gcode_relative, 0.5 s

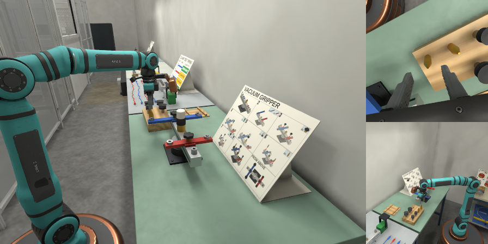R 607 114 142, 0 -1 -100, 58 81 -1, 50. Camera 90 -813 513, 56 72 -41, 78 -62 -2

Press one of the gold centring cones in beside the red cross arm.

G91 G1 X-0.5 Y-0.7 Z-4.2 A-0.1 B-0.4 C0.5 S50.0
